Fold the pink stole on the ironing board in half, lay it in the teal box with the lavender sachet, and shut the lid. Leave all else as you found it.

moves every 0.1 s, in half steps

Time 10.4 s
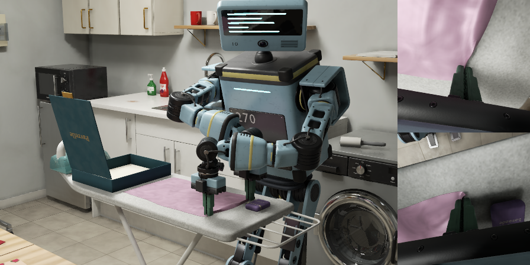C512 R542657712500600500574500433002e481581755 L505657677500600499574500432003e582604673

R494504505 L495506504501500498500
hold
L499506502
hold
R496502502 L498504503
R490496507 L491496508
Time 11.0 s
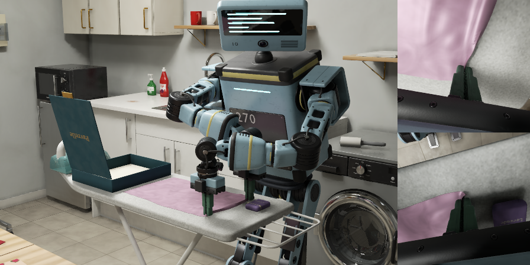C512 R541657713500600500574500433002e481581755 L504657678500600500574500432003e581604673

R482484514 L484486515
R471464526 L472466524
R462452534 L461450533
R457446538 L457444538
R456444539 L456444539
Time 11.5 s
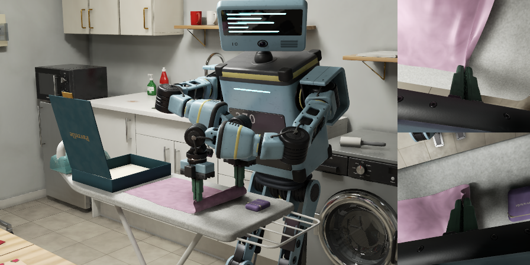C512 R532646721500600500574500433002e470574761 L495645686500600500573500432003e573600676

R459444539 L456446539
R460450537 L458448536
R470462527 L468460526
R480476517 L480476517
R491490508 L491490508
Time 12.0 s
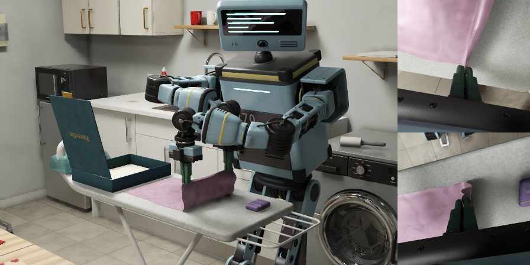C512 R524635729500600500574500432002e460566770 L487635693500600500574500432003e562594681

hold
R500500500 L500500500
hold
hold
B500497500
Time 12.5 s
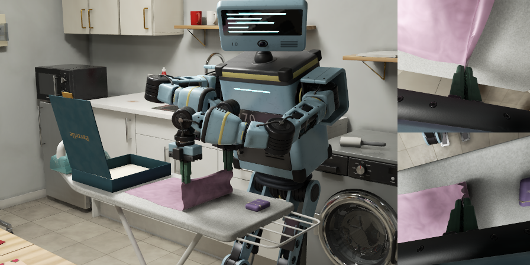C512 R524635729500600500574500433002e460566770 L487634694500600500573500432003e562594681

B500493500
B500487500
B500481500
B500475500
B500471500
